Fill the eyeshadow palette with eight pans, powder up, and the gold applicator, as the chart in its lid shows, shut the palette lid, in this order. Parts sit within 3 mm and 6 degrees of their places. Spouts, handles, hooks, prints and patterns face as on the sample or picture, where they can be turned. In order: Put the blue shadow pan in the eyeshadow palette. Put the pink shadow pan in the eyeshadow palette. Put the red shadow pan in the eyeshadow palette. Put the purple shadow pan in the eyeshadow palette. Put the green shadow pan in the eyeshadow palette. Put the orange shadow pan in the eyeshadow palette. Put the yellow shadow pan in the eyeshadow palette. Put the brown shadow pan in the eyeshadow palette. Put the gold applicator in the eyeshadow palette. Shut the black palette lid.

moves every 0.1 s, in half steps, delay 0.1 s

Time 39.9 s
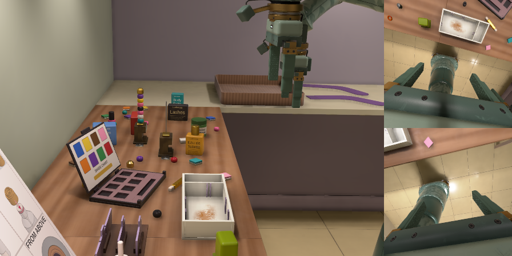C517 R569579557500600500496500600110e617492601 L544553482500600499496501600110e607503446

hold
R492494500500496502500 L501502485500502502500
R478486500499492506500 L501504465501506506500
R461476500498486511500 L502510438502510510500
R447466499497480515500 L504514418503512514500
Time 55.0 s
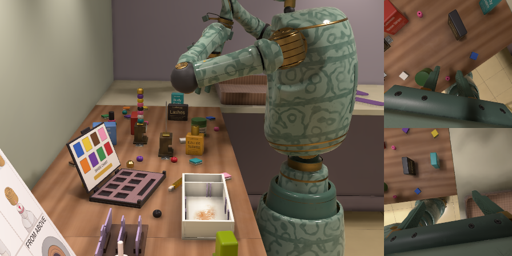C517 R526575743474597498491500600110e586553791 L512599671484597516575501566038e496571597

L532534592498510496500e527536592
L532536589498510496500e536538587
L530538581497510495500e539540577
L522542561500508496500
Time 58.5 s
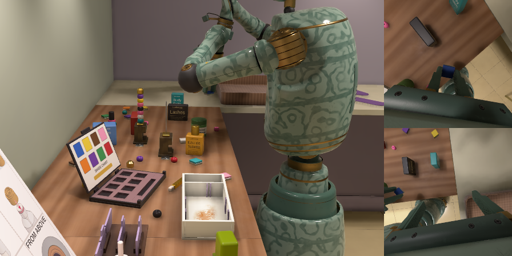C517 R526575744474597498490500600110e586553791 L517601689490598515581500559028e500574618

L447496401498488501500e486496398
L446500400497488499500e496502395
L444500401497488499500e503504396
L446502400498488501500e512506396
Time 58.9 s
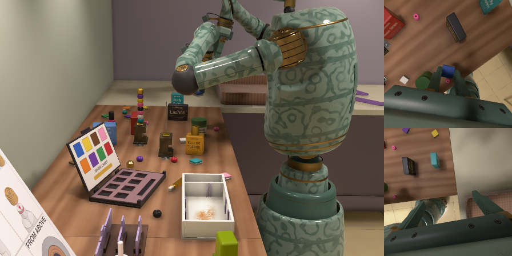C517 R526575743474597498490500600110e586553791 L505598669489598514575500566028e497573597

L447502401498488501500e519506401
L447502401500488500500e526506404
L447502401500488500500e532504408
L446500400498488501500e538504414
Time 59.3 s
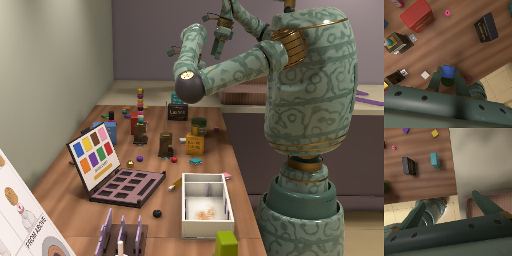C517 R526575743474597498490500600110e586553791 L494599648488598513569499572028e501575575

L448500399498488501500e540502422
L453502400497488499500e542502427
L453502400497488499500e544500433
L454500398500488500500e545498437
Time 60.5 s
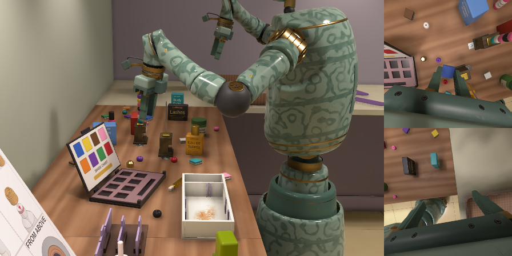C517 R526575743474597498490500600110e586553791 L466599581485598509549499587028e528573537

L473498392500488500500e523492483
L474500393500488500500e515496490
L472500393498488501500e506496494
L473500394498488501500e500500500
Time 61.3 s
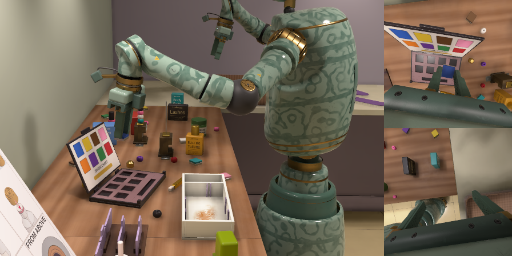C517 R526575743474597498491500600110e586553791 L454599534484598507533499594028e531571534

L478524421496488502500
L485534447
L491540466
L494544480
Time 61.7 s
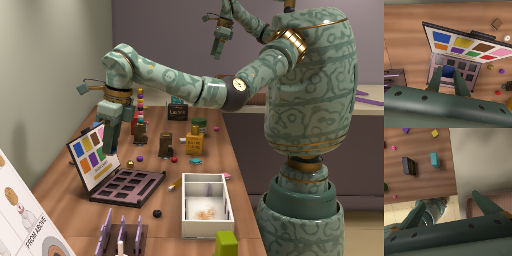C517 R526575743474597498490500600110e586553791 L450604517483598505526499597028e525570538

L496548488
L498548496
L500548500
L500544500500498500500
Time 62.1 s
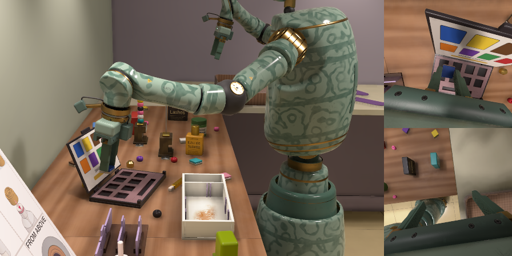C517 R526575743474597498491500600110e586553791 L449614514483598505526500597028e524573539

L500538500
L501522502
L501506502
hold
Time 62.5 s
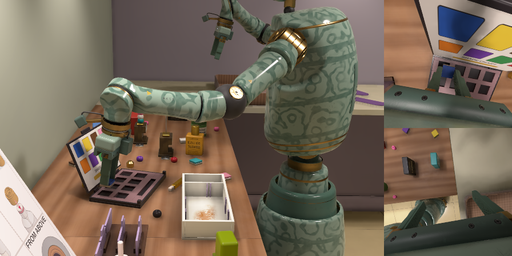C517 R526575743474597498491500600110e586553791 L449622514483598504525500597028e525575540

hold
hold
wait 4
L501478497
L500462496
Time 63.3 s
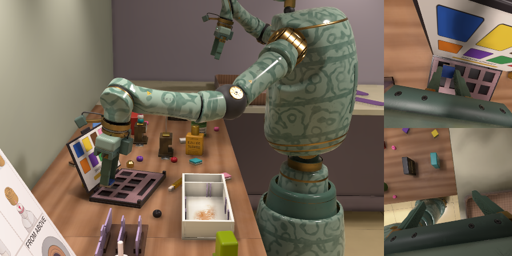C517 R526575743474597498490500600110e586553791 L449621514483598504525500597028e525575540

L496478488
L495506482
L496526488
L498532496
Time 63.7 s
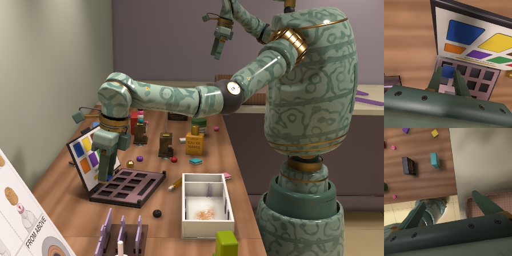C517 R526575743474597498490500600110e586553791 L448619512483598505525500597028e522572541

L502522499
hold
hold
L500498500
hold
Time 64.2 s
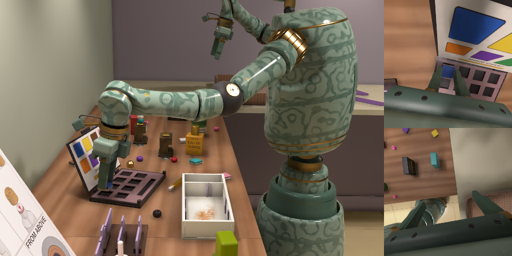C517 R526575743474597498491500600110e586553791 L448623511483598504525500597028e522574542

L500500500
L502504499
L504510500
L503510501
L500508500
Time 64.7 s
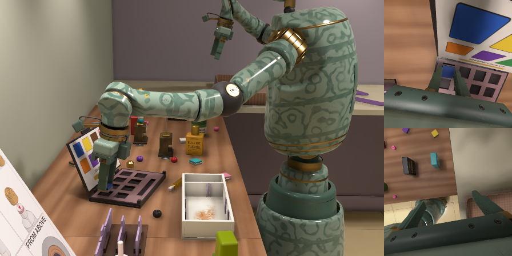C517 R526575743474597498491500600110e586553791 L448624511483598504525500597028e522574542

L497506499
L498508501
L500508500
L502508499
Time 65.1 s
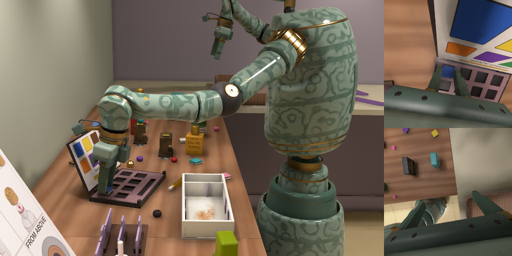C517 R526575743474597498491500600110e586553791 L448626512483598504525500597028e522574542

hold
hold
L500500500
hold
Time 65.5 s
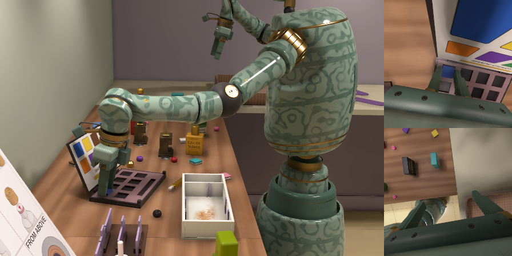C517 R526575743474597498491500600110e586553791 L448627511483598504525500597028e522575543

L500498500500502500510
L500498500500502500504
hold
hold
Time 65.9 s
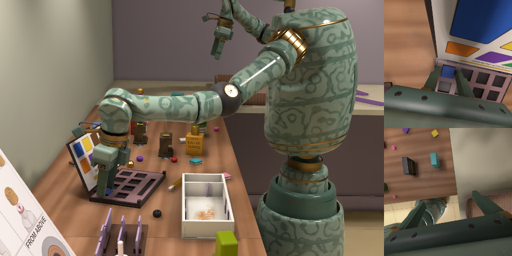C517 R526575743474597498491500600110e586553791 L448627511483598505526500597036e521574543

L502496499
L502480499
L503460501
L504438503
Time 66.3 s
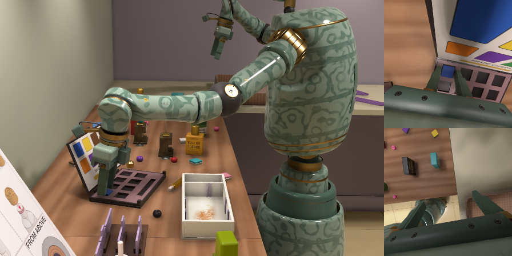C517 R526575743474597498491500600110e586553791 L448626511483598505526500597032e522574543

L511426503500498500506
L531438511500490500500
L555462522502482499500
L571484530502480499500e584522454
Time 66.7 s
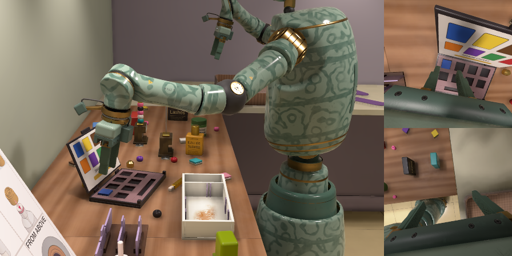C517 R526575743474597498490500600110e586553791 L451612513483598504523501597038e526573538

L580494534501478497500e590520461
L586500538501476497500e590522469
L595500542502474499500e592526477
L600502542504472498500e591530487
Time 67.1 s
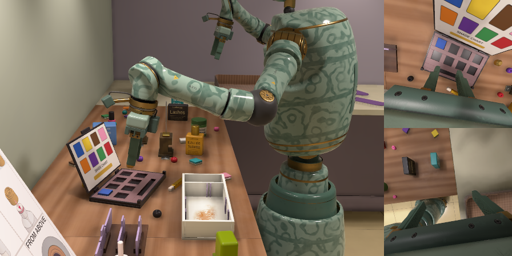C517 R526575743474597498490500600110e586553791 L467610520482598500507501600038e545577529

L602500542504470498500e587528494
L602500542501470497500e588522498
L602500542501470497500
L601500543501470497500
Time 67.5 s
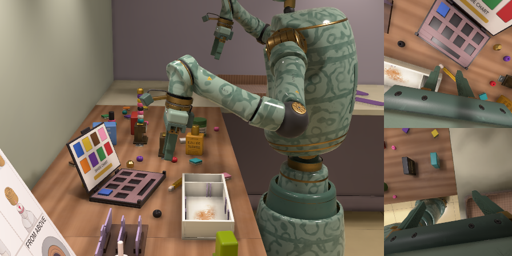C517 R526575743474597498491500600110e586553791 L488610529482598497485501599038e565584528

L602502542501470497500
L601504543503470496500e587498510
L598504543504470498500e586500517
L583514535502474499500e576504523
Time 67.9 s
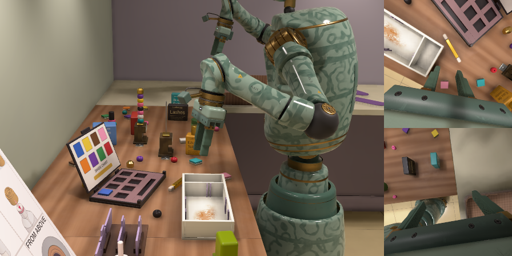C517 R526575743474597498490500600110e586553791 L509610539483598493464500593038e584584529

L562530526501482497500e559518529
L535540515501490497500
L517542507
L506532503
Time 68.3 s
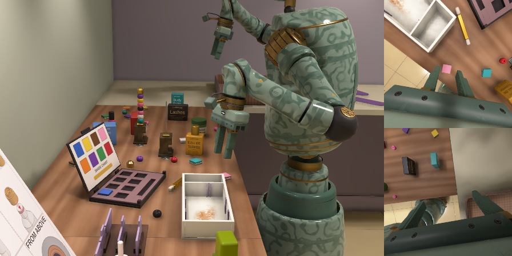C517 R526575743474597498490500600110e586553791 L522615544485598491452500588038e597588536

hold
hold
hold
hold
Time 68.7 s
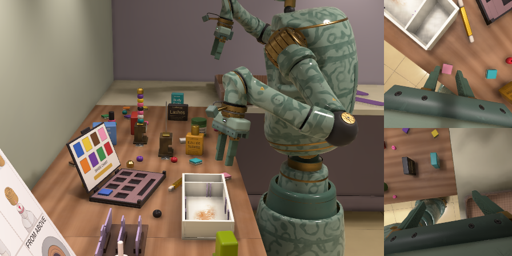C517 R526575743474597498490500600110e586553791 L523619545485598491451500587038e598592538

hold
L502500499
hold
L501500497
hold
L500500500
L501502502
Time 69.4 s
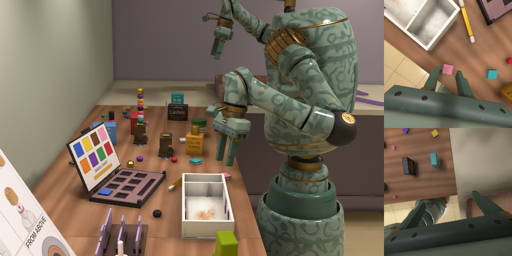C517 R526575743474597498491500600110e586553791 L523619544485599491451500587038e598592539

L501516502500498500500
L504530503500496500500
L504534503501496502500e506534533
L503528501e504534532
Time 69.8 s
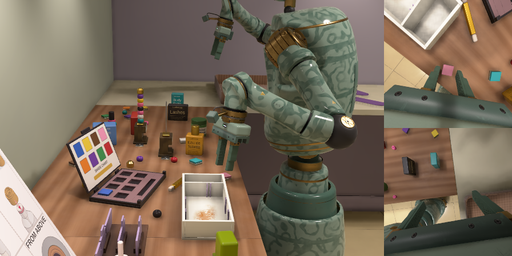C517 R526575743474597498491500600110e586553791 L523624545485598491450500586038e599595541

L500524500500498500500e501528527
L500522500e501522522
L501514502
hold
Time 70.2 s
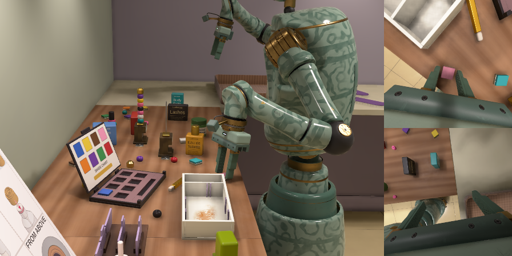C517 R526575743474597498491500600110e586553791 L524629545485599491449500586038e599601547

hold
L502498499500500500485
hold
hold
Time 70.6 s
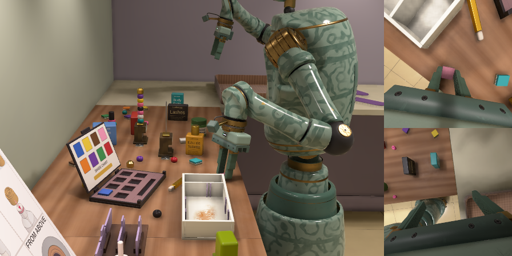C517 R526575743474597498491500600110e586553791 L524629545485598491449500586028e599601548

L500500500
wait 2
L500476500
L499452498
L490434499e480438438
L479430500e468434436
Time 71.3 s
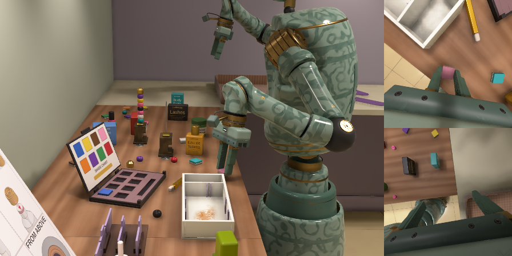C517 R526575743474597498490500600110e586553791 L523624545485598491449500586028e599596543

L470442500500508500500e460444447
L463462499500514500500e455466463
L443476499500524500500e439482471
L422482499500532500500e421490476
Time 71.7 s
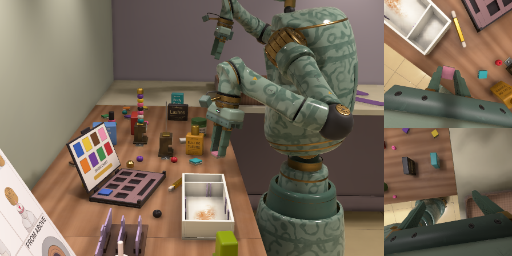C517 R526575743474597498491500600110e586553791 L517612545485598492453500588028e591585531

L404490499501536502500
L397498499501536502500
L393500499501536502500
L390500498501536502500e404484499
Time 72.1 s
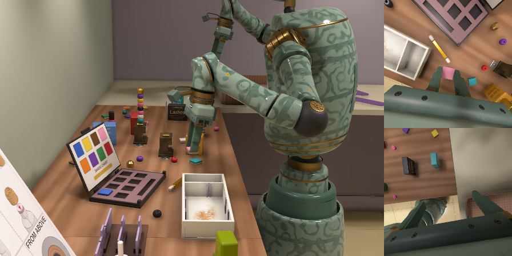C517 R526575743474597498491500600110e586553791 L498610545484599496477500597028e572582527

L391500500501538502500e408484506
L394500501500538504500e412478509
L397502499500536504500e417480515
L408508498499534503500e423496526
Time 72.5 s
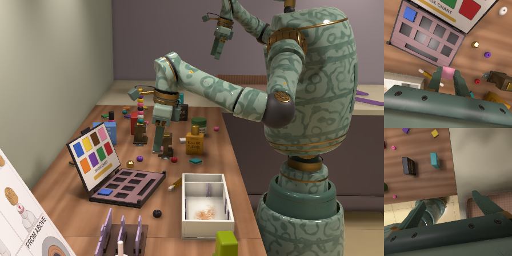C517 R526575743474597498491500600110e586553791 L475610544484599501504500600028e551576527

L429516500499528503500
L452526503500520504500
L470536503499510503500
L481544503
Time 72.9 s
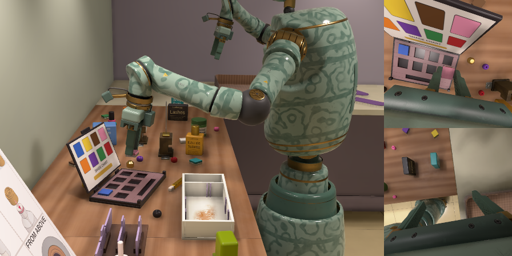C517 R526575743474597498490500600110e586553791 L459613543484599505524500597028e538577533

L490544503
L495538503
L498522501
hold
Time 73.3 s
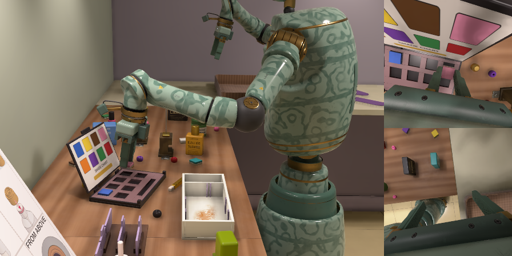C517 R526575743474597498490500600110e586553791 L456622544484599504525500597028e536583536

hold
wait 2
L503504501
L503508501
L501508502
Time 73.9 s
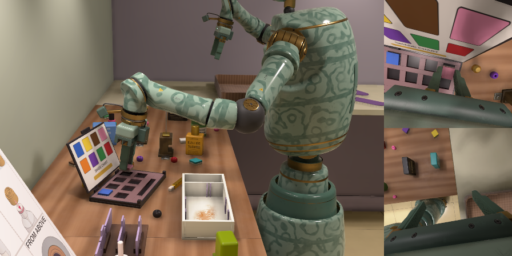C517 R526575743474597498491500600110e586553791 L456624544483599504525500597028e537584537

L499508503
L498508501
L497508499
L500508500
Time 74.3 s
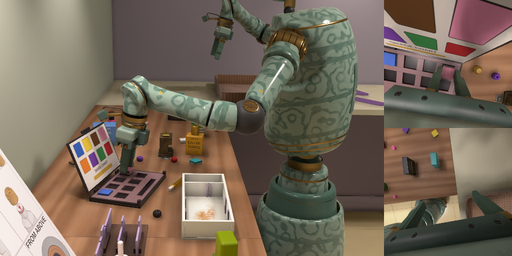C517 R526575743474597498491500600110e586553791 L456626544484599504525500597028e537585537

L502508499
hold
hold
hold
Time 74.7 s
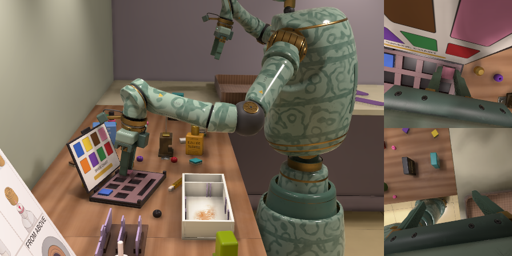C517 R526575743474597498491500600110e586553791 L456627544483599504525500597028e537585538

L501498502500500500510
L501498502500500500504
hold
hold
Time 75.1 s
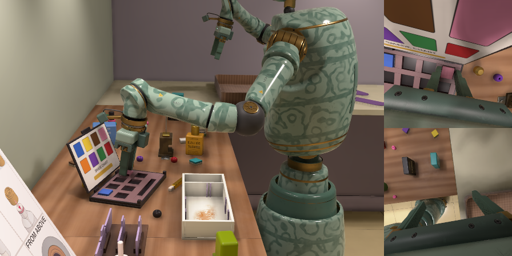C517 R526575743474597498490500600110e586553791 L456627544483599504525500597032e537585538

L500490500
L502472499
L502450504e495480491
L503432514501500502500e493472488
L506424533502500504506e494464485
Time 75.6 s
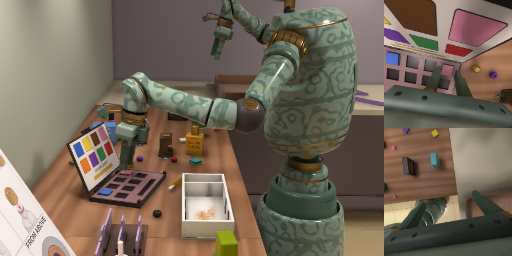C517 R526575743474597498491500600110e586553791 L456622545483599504525500597032e536583536

L510422556502500504500e494462485
L512424569503500505500e490464490
L512428573503500505500e487466493
L511426576503502505500e480466497
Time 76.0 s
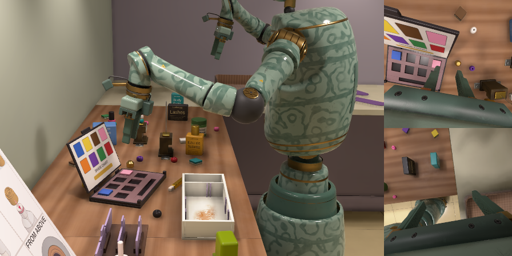C517 R526575743474597498491500600110e586553791 L458605555480598505525500597038e535575533

L512426577503500505500e474468503
L512426577504500507500e469470510
L514426577504500507500e465470515
L513428575503500505500
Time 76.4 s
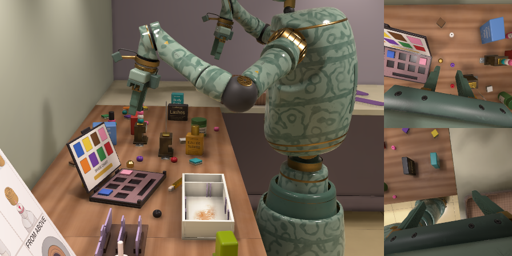C517 R526575743474597498491500600110e586553791 L460590571475597506525500597038e530568534

L510432569503500505500
L509442559503500505500
L508458544502502504500
L504474525
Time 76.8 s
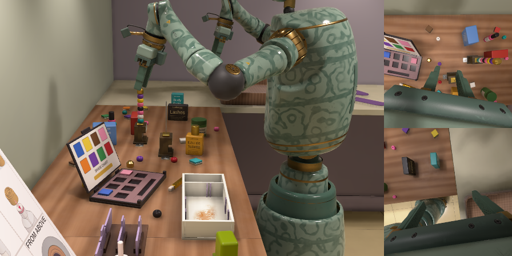C517 R526575743474597498491500600110e586553791 L463575586471595507525500597038e522561538

L503488510
hold
hold
hold
